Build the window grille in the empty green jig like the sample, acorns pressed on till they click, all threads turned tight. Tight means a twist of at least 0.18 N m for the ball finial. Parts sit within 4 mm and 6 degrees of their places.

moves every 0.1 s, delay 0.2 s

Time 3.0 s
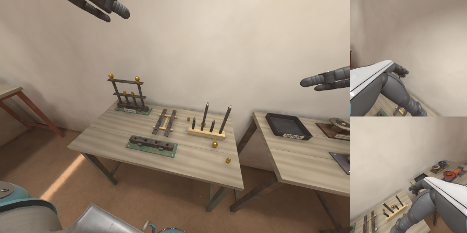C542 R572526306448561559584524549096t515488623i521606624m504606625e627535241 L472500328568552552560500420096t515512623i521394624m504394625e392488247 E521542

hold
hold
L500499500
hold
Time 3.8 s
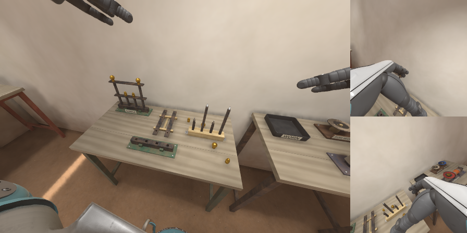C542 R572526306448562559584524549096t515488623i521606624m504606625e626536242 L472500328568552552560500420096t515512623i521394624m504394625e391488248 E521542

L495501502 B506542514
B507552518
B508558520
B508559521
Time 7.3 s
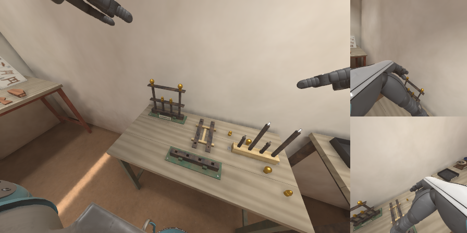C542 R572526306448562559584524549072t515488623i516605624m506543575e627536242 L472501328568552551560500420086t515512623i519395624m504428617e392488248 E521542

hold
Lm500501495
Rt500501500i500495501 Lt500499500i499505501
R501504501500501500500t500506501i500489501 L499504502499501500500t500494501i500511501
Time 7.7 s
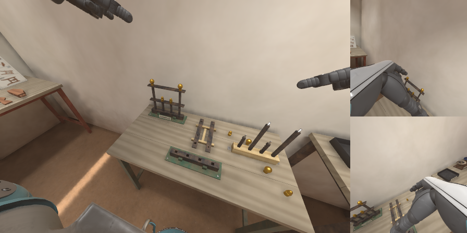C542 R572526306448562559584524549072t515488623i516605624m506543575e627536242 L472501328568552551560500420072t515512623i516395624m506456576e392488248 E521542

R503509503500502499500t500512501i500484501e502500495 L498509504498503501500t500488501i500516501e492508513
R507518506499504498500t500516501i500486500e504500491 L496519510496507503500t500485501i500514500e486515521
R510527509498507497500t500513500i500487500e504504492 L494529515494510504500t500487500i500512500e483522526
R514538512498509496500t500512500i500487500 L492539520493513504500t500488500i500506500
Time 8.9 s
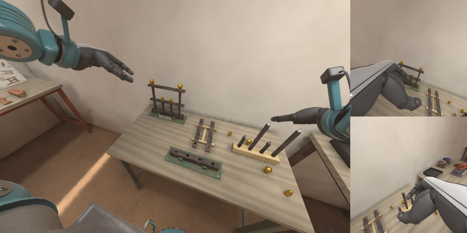C542 R588566319477572566597514519023t515519624i516571625m506543573e627552240 L464542344575565510522490403037t515489624i515418625m506457574e375523272 E521542

R518548516499510495500 L491554516500511502500
R518547516499511495500t501500500 L492554515500511502500
R518547516499511495500 L493554514501511502500
R518547517499511496500 L493553514502510502500
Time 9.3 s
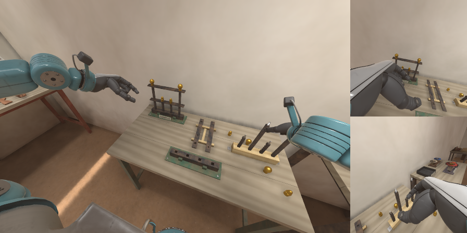C542 R596586326492574566600507504025t515519624i515575625m506543574e623561243 L461565350574567497505490401037t515489624i515418625m506457575e375529276 E521542

R518547518500512496500e484520513 L493553513502510502500
R517545519502513496500e482519516 L494554512503511502500
R515543519504513497500e479520517 L496555511503511502500
R512537518505513498500e477522515 L498554510504511501500
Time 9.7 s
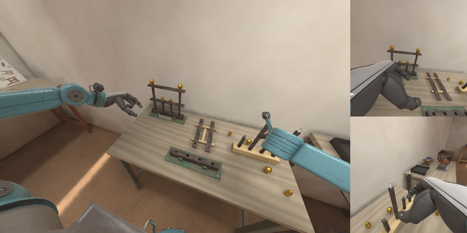C542 R604606334508575566599501487025t515519624i515575625m506543574e616570249 L458588356572569487490492401037t515489624i515418625m506457575e377541283 E521542

R510529515506512499500e475523512 L500551508504511500500
R506520511505509499500e479519507 L501545506504510500500
R503512506503506499500e486513504 L503536504504509501500
R502505503502503500500e493507502 L504525502504507501500
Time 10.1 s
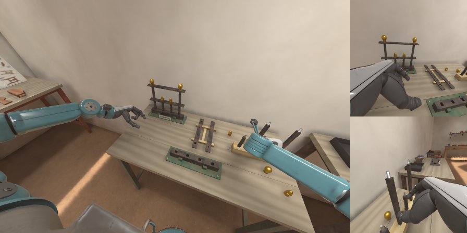C542 R609620341522570568595500470025t515519624i515575625m506543574e607578253 L457610359569569479474496403037t515489624i515418625m506457575e382557288 E521542

R501502501 L503515501502504500500
L501506500501502500500
L500502499
hold
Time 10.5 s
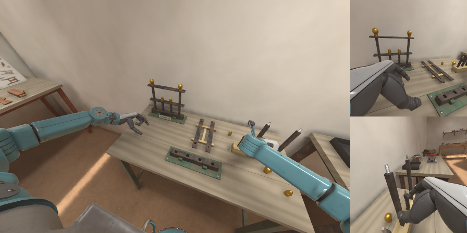C542 R610622342525568569594500466025t515519624i515575625m506543574e605580254 L458619360567570476466500406037t515489624i515418625m506457575e385564290 E521542

hold
R501501501t500504500i500496500 L500500500
R502503503t500505500i500495500e496505500
R503506507e492507502
R504508509t500504500i500495500e491506504
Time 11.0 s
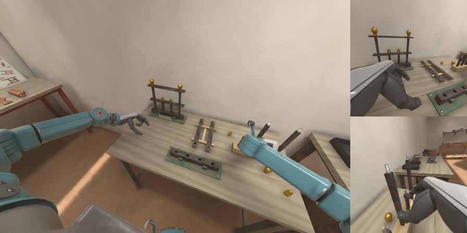C542 R610623342525568569594500466023t516520624i515573625m506543574e604581254 L458619360566571476466500406037t515489624i515418625m506457575e385564290 E521542

R504509510t500504500i500495500e491504505
R504509509
R503507507t500504500i500495500
R502504505t500504500i500495500
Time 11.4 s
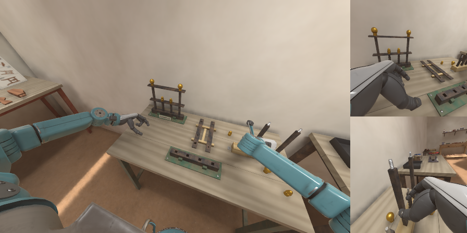C542 R612626346525568569594500466015t516525624i516567625m506543574e601583256 L458619360566571476466500406037t515489624i515418625m506457575e385564290 E521542

R501502503t500504500i500495500
Rt499504500i500495500
Rt499504500i500495500
Rt499504500i500495500
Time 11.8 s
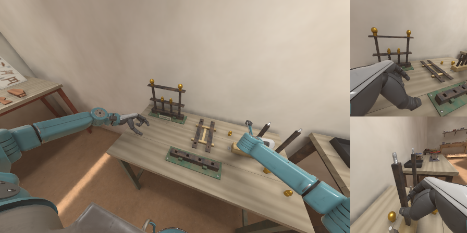C542 R612628348525568569594500466008t516530624i516562626m506543574e599583257 L458619360566571476466500406037t515489624i515418625m506457575e385564290 E521542

Rt500505500i501494500
Rt501503499i501496499
Rt501510497i502489496m500500498
Rt502517493i503483492m500500497
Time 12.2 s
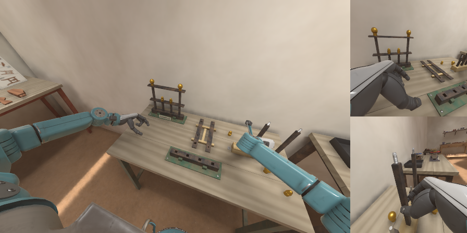C542 R612628348525568569594500466003t515533625i516558626m506543574e599583257 L458619360566571476466500406037t515489624i515418625m506457575e385564290 E521542

Rt502520493i503481492
Rt502520493i503481492m500500497
Rm500500497
R500499500m500500497
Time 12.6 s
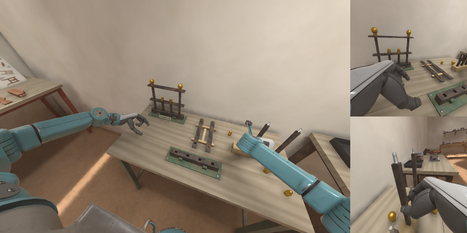C542 R612628348525568569594500466001t515534624i516557625m506543572e599583257 L458619360566571476466500406037t515489624i515418625m506457575e385564289 E521542

R500497500m500500497
R500494500
R500491500m500500497
R500487500
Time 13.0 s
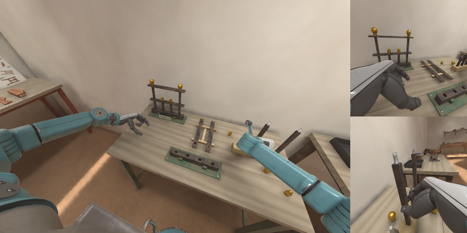C542 R612627348525568569594500466001t515534624i516557625m506544568e599583257 L458619360566571476466500406037t515489624i515418625m506457575e385564289 E521542

R500482499m500500497
R500478499
R499476499500499500500
R497477498500497500500m500501498e510491498
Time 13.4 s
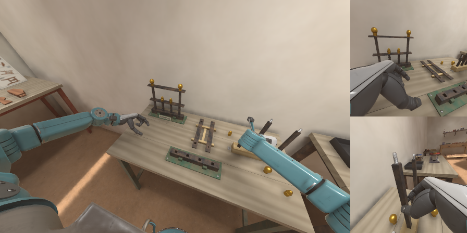C542 R612621348525568569594500466001t514534624i516557625m506544565e602581257 L458619360566571476466500406037t515489624i515418625m506457575e385564289 E521542

R494479495500494500500e513491495
R488484493500491500500
R482488492500488499500
R475493491500485499500t505519493
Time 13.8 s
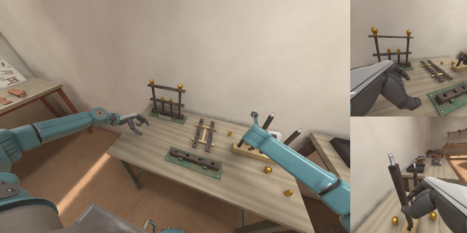C542 R609612346519568571596500474002t514534624i516557625m506545563e606578254 L458619360566571476466500406037t515489624i515418625m506457575e385564289 E521542

R468497490500483500500
R463499491500482500500
R459499493500481500500e505500494
R455500496500481501500e502500498
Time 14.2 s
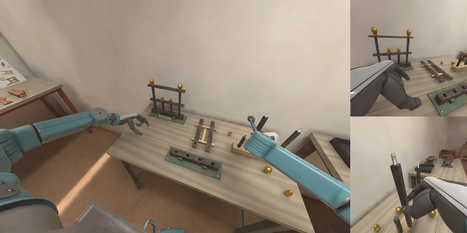C542 R596611342503568573600499497002t514534624i516557625m506545563e610579249 L458619360566571476466500406037t515489624i515418625m506457575e385564290 E521542

R454500498500482501500e498501501
R453500499500483501500e495503504
R453499500501483500500e493503506
R453500501500483500500e492503508
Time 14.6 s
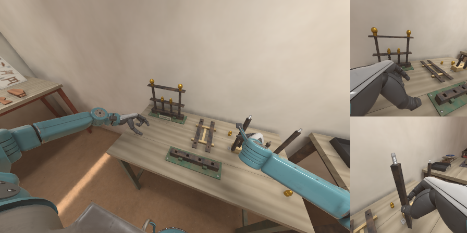C542 R576611341483568571597500523002t514534624i516557625m506545563e610580249 L458619360566571476466500406037t515489624i515418625m506457575e385564290 E521542

R453499502500483500500e491502509
R452500502500483500500e490501511
R453499502500483500500e489500511 L500500500
R453499502500483501500e488500512
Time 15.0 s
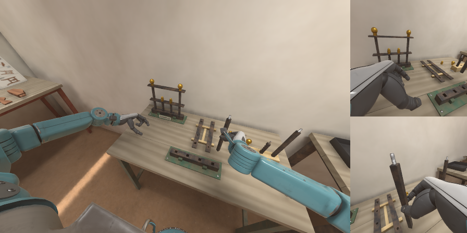C542 R556611341467568565589500546002t514534624i516557625m506545563e606581253 L458619360566571476466500406037t515489624i515418625m506457575e385564289 E521542

R453499503500483501500t506519493e487500513
R453500503500483500500e486499513
R453499503500482500500e485498513
R454499503500482500500e486497513
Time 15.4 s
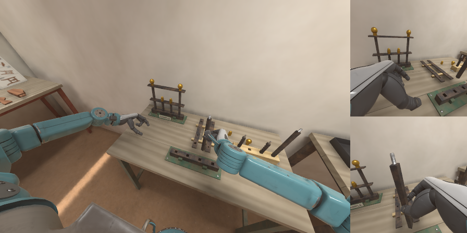C542 R535611342451568555575500567002t515534624i516557625m506545563e600581258 L458619360566571476466500406037t515489624i515418625m506457575e385564289 E521542

R456500503500482501500e486496514
R459500503500482501500e488494513
R464501503500482500500e489493512
R470502502501484500500e490494510
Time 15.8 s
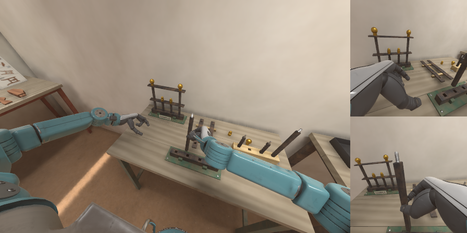C542 R516612343439568540555500584002t517534624i516557625m506545563e593579264 L458620360566571476466500406037t515489624i515418625m506457575e385564289 E521542

R477505502500487500500e492495507
R485505502500491501500e494497505
R491505501500494501500
R496505499500496500500
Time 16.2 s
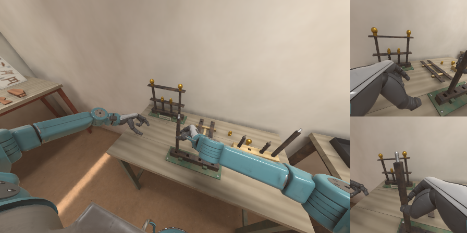C542 R505614344432568528538500593002t517534624i516557625m506545563e590577268 L458620360566571476466500406037t515489624i515418625m506457575e385564290 E521542

R499504500t502519493
R500502500
hold
hold
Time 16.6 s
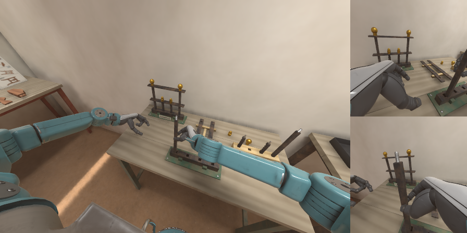C542 R504616343431568525534500594002t516534624i516557625m506545563e589578268 L458620360566571476466500406037t515489624i515418625m506457575e385564290 E521542

R501500500
R502501501
R502502502500501500500
R502503503
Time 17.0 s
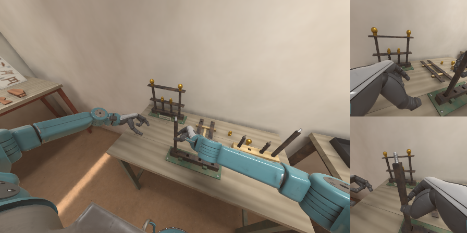C542 R504616344431568525534500594002t516534624i516557625m506545563e589578268 L458620360566571476466500406037t515489624i515418625m506457575e385564290 E521542

R502503502500501500500
R502501502500501500500
R501500501
hold
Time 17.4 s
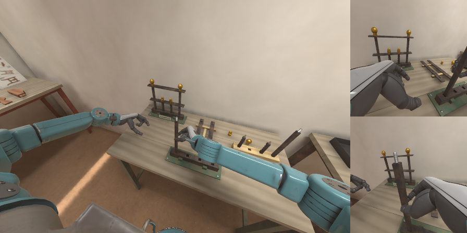C542 R505618345432568526536500593002t516534624i516557625m506545563e588579267 L458620360566571476466500406037t515489624i515418625m506457575e385564290 E521542

hold
hold
hold
R500500500
R500502500
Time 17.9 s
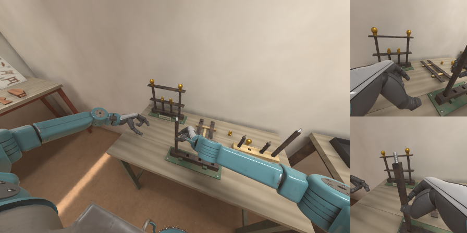C542 R505618345432568526536500593002t516534624i516557625m506545563e588579267 L458620360566571476466500406037t515489624i515418625m506457575e385564290 E521542

R500503499
R500504499
R500504499
R500505499501500500500
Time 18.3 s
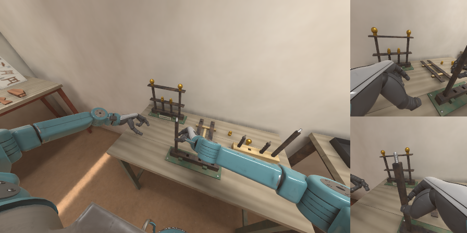C542 R505619345432568526536500593002t516534624i516557625m506545563e588579267 L458620360566571476466500406037t515489624i515418625m506457575e385564290 E521542

R500504499
R500504499501501500500
R499504499
R499505498501500499500
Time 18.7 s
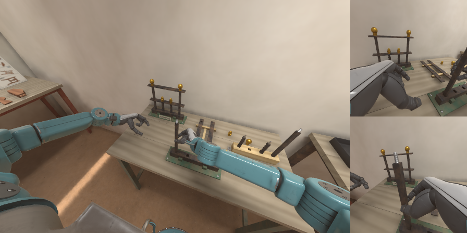C542 R505621345432568527536499593002t516534624i516557625m506545563e587581266 L458620360566571476466500406037t515489624i515418625m506457575e385564290 E521542

R500504498501500499500
R500504499
R500504500e499501500
R500504500e499501500
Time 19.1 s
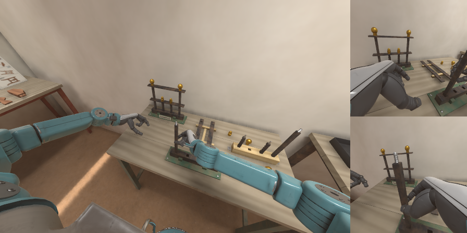C542 R504624344433568528537498593002t516534624i516557625m506545563e587583265 L458620360566571476466500406037t515489624i515418625m506457575e385564290 E521542

R500504499e499501499
R500505499e499502499
R500505499e499502499
R500504500e499502499
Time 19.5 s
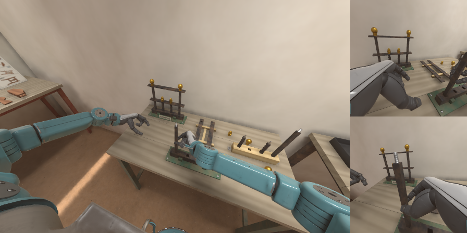C542 R504626344433568528536498593002t516534624i516557625m506545563e586584265 L458620360566571476466500406037t515489624i515418625m506457575e385564290 E521542

R500502500e499502499
R501501500e500501500
R501501500
hold
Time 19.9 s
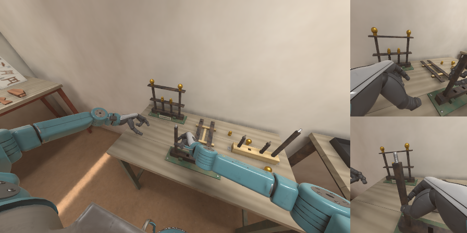C542 R504627344432568528537498593002t516534624i516557625m506545563e586585265 L458620360566571476466500406037t515489624i515418625m506457575e385564290 E521542

hold
Rt501510497i501490496
R501500499t499500500i500499500
R502499499t500499500i500501500
R502499499t500498500i500501500
R503497499t500498500i500502500
